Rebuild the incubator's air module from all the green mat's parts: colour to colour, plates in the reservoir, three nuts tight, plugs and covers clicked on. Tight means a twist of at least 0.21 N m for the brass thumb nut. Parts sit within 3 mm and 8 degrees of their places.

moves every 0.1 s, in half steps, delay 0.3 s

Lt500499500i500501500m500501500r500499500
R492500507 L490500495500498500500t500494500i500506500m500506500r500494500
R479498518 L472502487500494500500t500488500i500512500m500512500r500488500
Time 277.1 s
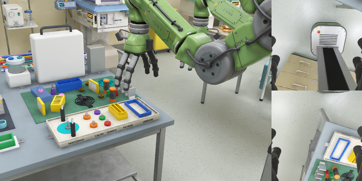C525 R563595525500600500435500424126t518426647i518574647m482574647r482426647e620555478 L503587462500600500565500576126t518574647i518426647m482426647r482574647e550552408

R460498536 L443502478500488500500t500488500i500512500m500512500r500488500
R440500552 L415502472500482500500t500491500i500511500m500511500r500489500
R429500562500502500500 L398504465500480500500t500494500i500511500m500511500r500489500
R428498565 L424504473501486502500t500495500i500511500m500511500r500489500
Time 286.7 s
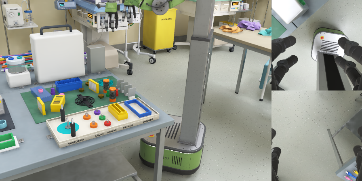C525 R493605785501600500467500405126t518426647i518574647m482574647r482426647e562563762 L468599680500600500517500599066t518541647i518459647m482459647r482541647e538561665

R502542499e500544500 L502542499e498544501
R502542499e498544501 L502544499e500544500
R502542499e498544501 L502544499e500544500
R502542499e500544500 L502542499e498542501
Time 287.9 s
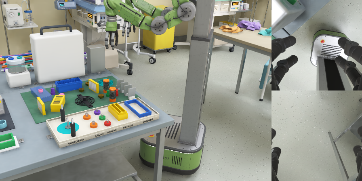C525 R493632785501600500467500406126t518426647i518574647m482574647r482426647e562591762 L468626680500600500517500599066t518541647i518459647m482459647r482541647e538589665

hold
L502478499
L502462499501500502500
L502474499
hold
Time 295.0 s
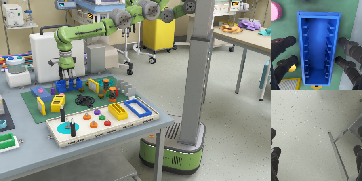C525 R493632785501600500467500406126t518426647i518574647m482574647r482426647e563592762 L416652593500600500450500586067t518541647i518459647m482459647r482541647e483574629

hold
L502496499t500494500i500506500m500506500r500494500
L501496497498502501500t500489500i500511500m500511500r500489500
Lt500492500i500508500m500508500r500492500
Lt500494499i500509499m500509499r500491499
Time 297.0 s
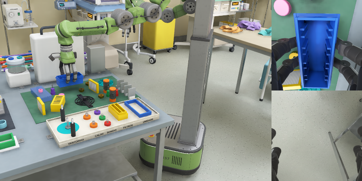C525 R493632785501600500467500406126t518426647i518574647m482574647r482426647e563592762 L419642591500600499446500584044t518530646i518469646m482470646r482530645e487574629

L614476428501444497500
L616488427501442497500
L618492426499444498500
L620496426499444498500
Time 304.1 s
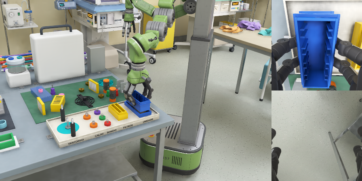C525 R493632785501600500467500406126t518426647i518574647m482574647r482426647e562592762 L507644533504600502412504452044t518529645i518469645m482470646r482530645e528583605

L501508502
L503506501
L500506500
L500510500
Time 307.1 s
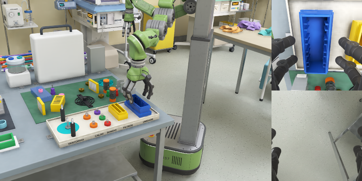C525 R493632785501600500467500406126t518426647i518574647m482574647r482426647e562592762 L507640533503600503413504451069t518542647i518458647m482458647r482542647e528582605

L496472540500454500500t500488500i500512500m500512500r500488500
L493480560500428500500t500488500i500512500m500512500r500488500
L489488574500414500500t500488500i500512500m500513500r500488500
L489496579499406503500t500488500i500512500m500513500r500487500
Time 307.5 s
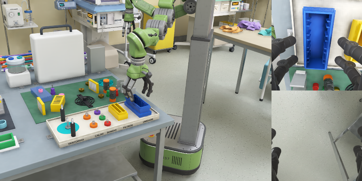C525 R493632785501600500467500406126t518426647i518574647m482574647r482426647e562592762 L506637535503600503417504445063t518539647i518460647m482460647r482540647e528581606

L487504580498404501500t500488500i500512500m500513500r500487500
L488508577500406500500t500495499i500507498m500508498r500493498
L489514574500410500500t500481492i500527489m500528488r500473488e509534559
L490520570499418498500t500498500i500504500m500503500r500497500e511526558
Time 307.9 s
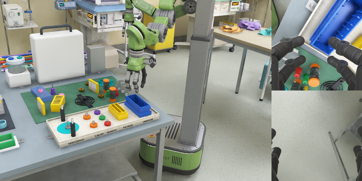C525 R493632785501600500467500406126t518426647i518574647m482574647r482426647e562592762 L504634550500600502464502407034t518524647i518474647m482475647r482525647e530589618

L492520554499436498500t500490497i500513496m500514495r500486496e508518544
L496516536500458500500t500482491i500523487m500525485r500475486e506512528
L498510518503478501500t500505502i500493503m500493503r500507503
Lt500509504i500489505
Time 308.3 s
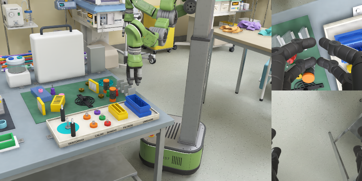C525 R493632785501600500467500406126t518426647i518574647m482574647r482426647e562592762 L501637566500600500530500405000t518509643i518494642m482494642r482507642e532597632

L502498499500500500500m500489504
hold
L503500501m500498500
L501512504
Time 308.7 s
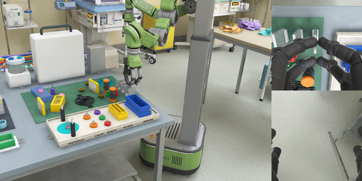C525 R493632785501600500467500405126t518426647i518574647m482574647r482426647e562592762 L500640570500600500549500413005t518512645i518490645m482491645r482510645e533599636

L500524506500498500500
L500528504
L501524502
L501512502
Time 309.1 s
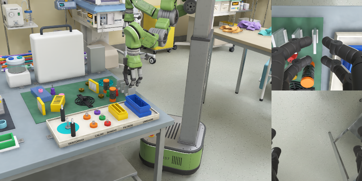C525 R493632785501600500467500406126t518426647i518574647m482574647r482426647e562592762 L500641570500600500549500413015t518516647i518485647m482485646r482515647e533600636

L503502501
hold
hold
Lt500497500i500503500m500502500r500497500
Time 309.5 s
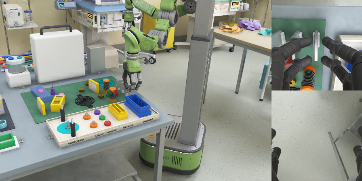C525 R493632785501600500467500406126t518426647i518574647m482574647r482426647e562592762 L500646571500600500549500413015t518516647i518485647m482485646r482516647e534602637

Lt500494500i500505500m500504500r500495500
Lr500495500
Lt500494500i500505500m500504500r500494500
Lt500494500i500505500m500504500r500494500
Lt500497500i500502500m500504501r500494500
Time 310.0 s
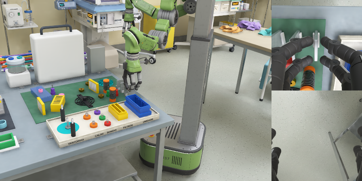C525 R493632785501600500467500406126t518426647i518574647m482574647r482426647e562592762 L500646571500600500549500413008t518512647i518488647m482487646r482513647e534602637

Lt500498499i500503499m500501500r500498499
Lt500489494i500517492m500515493r500485492
Lt500479488i500530482m500528483r500472482
Lt500473483i500538474m500536475r500464475
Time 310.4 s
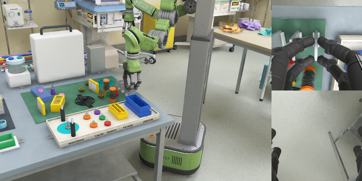C525 R493632785501600500467500406126t518426647i518574647m482574647r482426647e562592762 L500646571500600500549500413003t518508648i518489648m482489647r482508648e534602637

L503494501t500475484i500537475m500535476
L503476501m500534478r500466477
L504456499t500479487i500532479m500531480
L508430476i500532478
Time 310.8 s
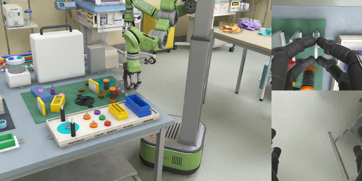C525 R493632785501600500467500406126t518426647i518574647m482574647r482426647e562592762 L500646571500600500549500413000t519506646i518491646m482491646r482506646e534602637

L515412449m500530479
L524418421500498500500
L529434400t500479487
L533458388498498501500
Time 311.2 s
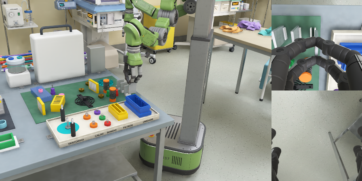C525 R493632785501600500467500406126t518426647i518574647m482574647r482426647e562592762 L501634567500600500549500413000t519503644i518494645m482494644r482505645e533597634

L535480381498498501500
L535500382498498501500
L531512395
L521528430496498501500
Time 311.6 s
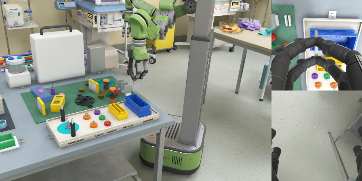C525 R493632785501600500467500406126t518426647i518574647m482574647r482426647e562592762 L506622545500600501551501414000t519503644i518494645m482494644r482505645e530584616

L512534468
L505524492
hold
L501500502
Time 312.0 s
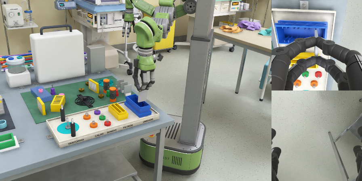C525 R493632785501600500467500406126t518426647i518574647m482574647r482426647e562592762 L512627525500600502552501414000t519503645i518494645m482494644r482505645e531578599

hold
hold
hold
Lt500482488i500530480m500527482r500471480
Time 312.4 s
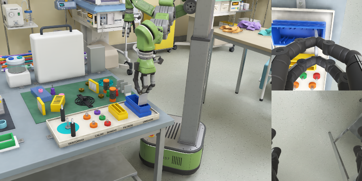C525 R493632785501600500467500406126t518426647i518574647m482574647r482426647e562592762 L512629525500600500552500414000t519503645i518494645m482494644r482505645e531579598

Lt500493495i500516491m500514492r500486491
Lt500507500i500498499m500497500r500504499
Lt500512502i500491501m500490502r500511501
Lt500510502r500510502
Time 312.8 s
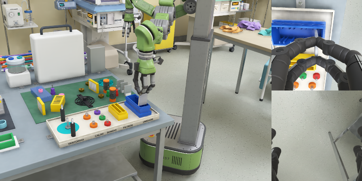C525 R493632785501600500467500405126t518426647i518574647m482574647r482426647e562592762 L512629525500600500552500414000t519503645i518494645m482494644r482505645e531579598

Li500492502
Lm500497501
hold
hold
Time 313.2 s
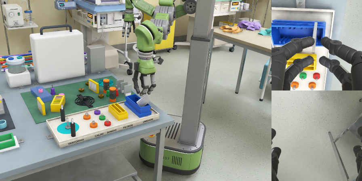C525 R493632785501600500467500406126t518426647i518574647m482574647r482426647e562592762 L512629525500600500552500414011t519515646i518487646m482486646r482513646e531579598

hold
L501500504497502503500
L502502506495504508500
L505504507492502514500
L505506509488502519500
L508510510486500525500
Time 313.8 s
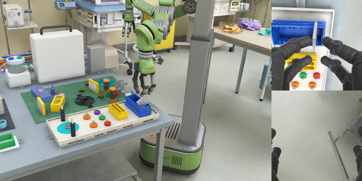C525 R493632785501600500467500406126t518426647i518574647m482574647r482426647e562592762 L512629525499600499551500414015t519516646i518485646m482484647r482515646e531580599

L512514510486500525500
L511516507486500525500
L508518504488500524500
L505516502489500521500
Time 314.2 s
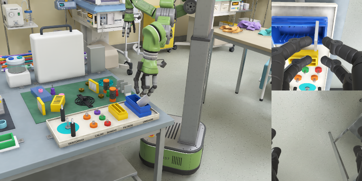C525 R493632785501600500467500406126t518426647i518574647m482574647r482426647e562592762 L512631526485598491550500414015t519516646i518485646m482484647r482515646e536588605

L503514503491500516500
L503510503493500509500
L503506501496500506500
hold
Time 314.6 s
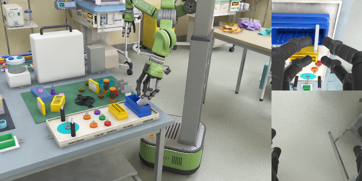C525 R493632785501600500467500406126t518426647i518574647m482574647r482426647e562592762 L513634526468593482550500413015t519516646i518485646m482484647r482515646e541596612

hold
hold
Lt500495500i500505500m500505500r500495500
hold
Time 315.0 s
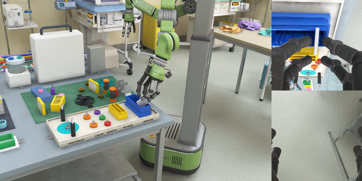C525 R493632785501600500467500406126t518426647i518574647m482574647r482426647e562592762 L513636526464591479550500413015t519516646i518485646m482484647r482515646e543599614

Li500505500m500505500
Lt500495500i500505500m500505500r500495500
Li500505500m500505500r500495500
Lt500498500i500502500m500505500r500495500
Li500502499m500501499r500499499
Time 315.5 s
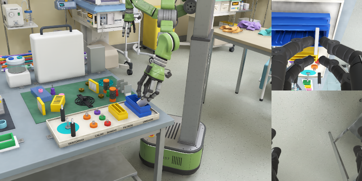C525 R493632785501600500467500406126t518426647i518574647m482574647r482426647e562592762 L513636526464591479550500413006t519511646i518489647m482489647r482511646e543599614

Lt500495498i500507497m500505498r500495498
Lt500492496i500512495m500509495r500491495
hold
Lm500509496
hold
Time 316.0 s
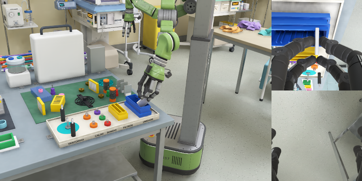C525 R493632785501600500467500406126t518426647i518574647m482574647r482426647e562592762 L513636526464591479550500413003t519509647i518490647m482493646r482507646e543599614

hold
L500496500504500492500
L497494497510500486500
L494494496513500478500
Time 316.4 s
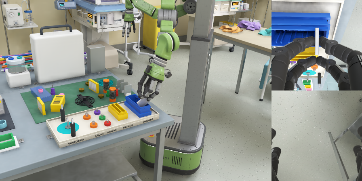C525 R493632785501600500467500406126t518426647i518574647m482574647r482426647e562592762 L513636526464591479550500413001t519508646i518491647m482494646r482506645e543599614

L494494496514500474500
L495496498516500473500
L495496498516500473500
L492496496516500473500
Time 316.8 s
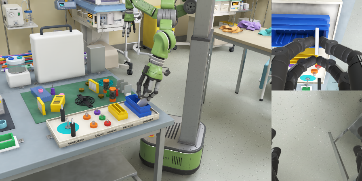C525 R493632785501600500467500406126t518426647i518574647m482574647r482426647e562592762 L513636526473595485550500414001t519508646i518491647m482494646r482506645e540595610

L490496495514500475500
L492496496510500486500
L495498498502500495500
L495494498
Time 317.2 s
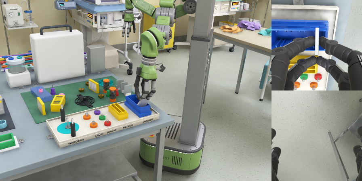C525 R493632785501600500467500406126t518426647i518574647m482574647r482426647e562592762 L512636525493600496550500413001t519508646i518491647m482494646r482506645e533586602

L495492498
L493492498
L492492496
L492490495
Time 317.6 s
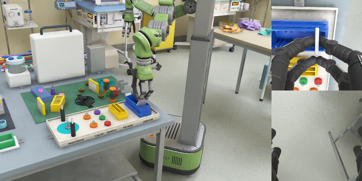C525 R493632785501600500467500406126t518426647i518574647m482574647r482426647e562592762 L510635524500600500550500413001t519508646i518491647m482494646r482506645e530581598

L492490495
L492494496
L492494496
L494494496
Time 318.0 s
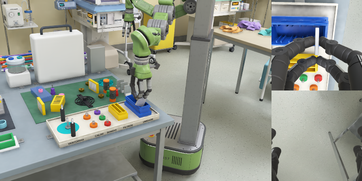C525 R493632785501600500467500406126t518426647i518574647m482574647r482426647e562592762 L508634523500600500550500413001t519508646i518491647m482494646r482506645e529579597

L494494496
hold
L501498502
hold
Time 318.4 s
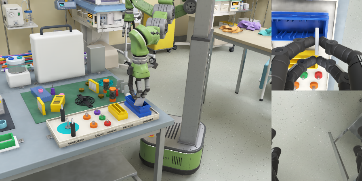C525 R493632785501600500467500406126t518426647i518574647m482574647r482426647e562592762 L506633522500600500550500414001t519508646i518491647m482494646r482506645e528577596

hold
L498500501
L495500498
L495500498
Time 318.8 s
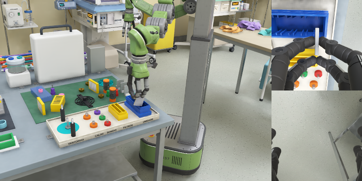C525 R493632785501600500467500406126t518426647i518574647m482574647r482426647e562592762 L506632522500600500550500414001t519508646i518491647m482494646r482506645e527577595

L492500496
L492500496
L492500496
L494500496
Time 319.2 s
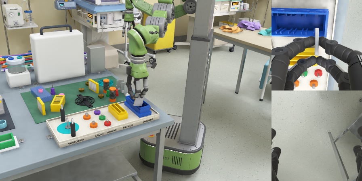C525 R493632785501600500467500406126t518426647i518574647m482574647r482426647e562592762 L505632521500600500550500413001t519508646i518491647m482494646r482506645e527576595

L497500497
hold
hold
hold
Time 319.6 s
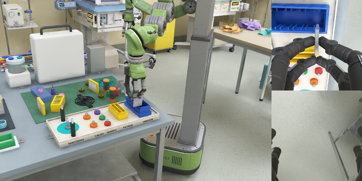C525 R493632785501600500467500406126t518426647i518574647m482574647r482426647e562592762 L502632520500600500550500413001t519508646i518491647m482494646r482506645e525574593

L503494503
L506490504501500502500
L514490508503500501500
L522492513
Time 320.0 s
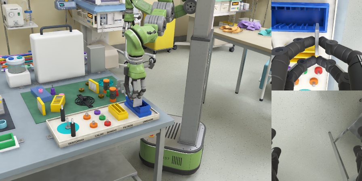C525 R493632785501600500467500406126t518426647i518574647m482574647r482426647e562592762 L502632520500600500550500413001t519508646i518491647m482494646r482506645e525573593

L523496517503502501500
L523498515
L516498509502500499500
L508500505
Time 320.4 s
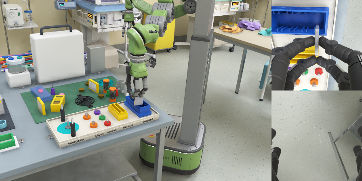C525 R493632785501600500467500406126t518426647i518574647m482574647r482426647e562592762 L505631521500600501550501414001t519508646i518491647m482494646r482506645e527575594

hold
L503498503
hold
hold
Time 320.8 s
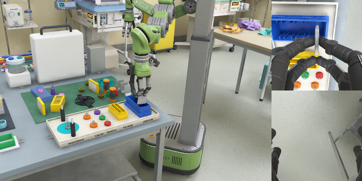C525 R493632785501600500467500406126t518426647i518574647m482574647r482426647e562592762 L508631523500600503550502413001t519508646i518491647m482494646r482506645e528576596

hold
hold
L502498499505500496500
L502498499507500491500t500494498i500512495
L503498501505500492500
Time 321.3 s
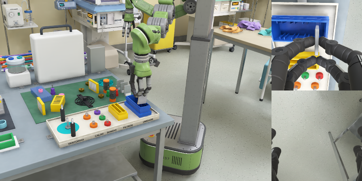C525 R493632785501600500467500406126t518426647i518574647m482574647r482426647e562592762 L508631523500600503550502413001t519508646i518491647m482494646r482506645e529577596

L501502504504500494500
L501502502
L501504502
L503506503
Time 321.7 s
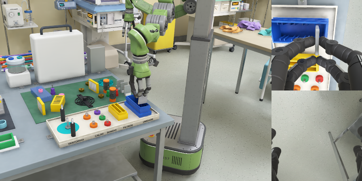C525 R493632785501600500467500406126t518426647i518574647m482574647r482426647e562592762 L508631523505600506550503413001t519509647i518491647m482494646r482506645e527573593

L503508503
L503508501
L501506502
L501502502
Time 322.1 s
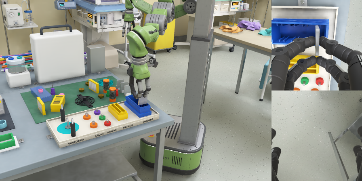C525 R493632785501600500467500406126t518426647i518574647m482574647r482426647e562592762 L508633523506600508550504413001t519509647i518492647m482494646r482506645e526572593

hold
hold
hold
hold
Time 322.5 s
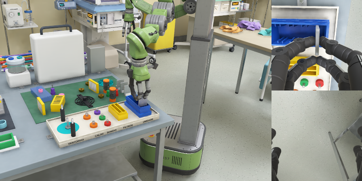C525 R493632785501600500467500406126t518426647i518574647m482574647r482426647e562592762 L508634523506600507550504413001t519509647i518492647m482494646r482506645e526573593

L503498503
hold
hold
hold
L501504502
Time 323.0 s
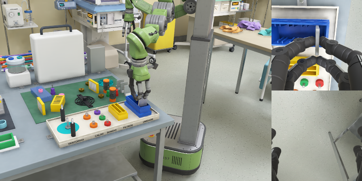C525 R493632785501600500467500406126t518426647i518574647m482574647r482426647e562592762 L508634523506600507550503413001t519509647i518492647m482494646r482506645e526573593

L501510502499502498500
L501516502
L501516502500500500500
L501518502
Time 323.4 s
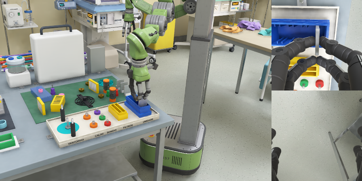C525 R493632785501600500467500406126t518426647i518574647m482574647r482426647e562592762 L508635523506600507550503413001t519509647i518492647m482494646r482506645e526573593

L503516501
L503514501
L503512501
L501510502
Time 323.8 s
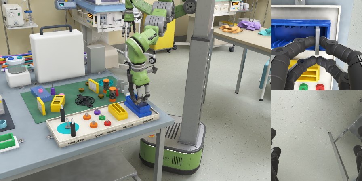C525 R493632785501600500467500406126t518426647i518574647m482574647r482426647e562592762 L508640523507599508549503413001t519509647i518492647m482494646r482506645e526574593

L501506504
hold
hold
L503498501t500492497
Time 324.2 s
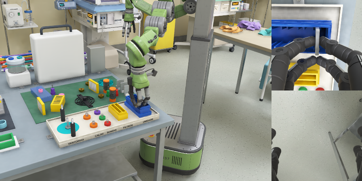C525 R493632785501600500467500406126t518426647i518574647m482574647r482426647e562592762 L508643523507599508549503413001t519509647i518492647m482494646r482506645e526575593

hold
Lt500494498i500508497m500506498r500494498
Lt500498499i500503499m500502499r500498499
L503496501t500501500i500499500m500499500r500501500
Lt500502500m500499500r500501500
